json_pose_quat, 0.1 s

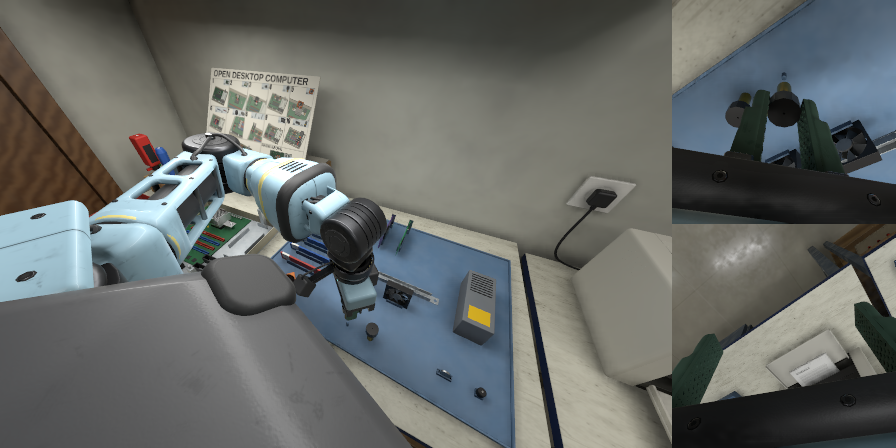R 331 -374 400, 0 0 -100, 0 100 0, 110. L 349 218 90, 0 0 -100, 44 90 0, 25. Base. Head 49 41. Camera 180 63 509, 49 56 -66, 75 -66 0
{"right": {"position": [0.331, -0.374, 0.400], "rotation": [0.001, 0.000, 1.000, 0.000], "gripper": 0.110}, "left": {"position": [0.349, 0.218, 0.090], "rotation": [0.001, 0.225, 0.974, -0.002], "gripper": 0.025}, "base": [0.000, 0.000, 0.000], "head": [0.851, 0.721]}

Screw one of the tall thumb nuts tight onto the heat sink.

{"left": {"position": [0.348, 0.223, 0.105], "rotation": [0.001, 0.216, 0.976, -0.002], "gripper": 0.000}, "head": [0.850, 0.721]}
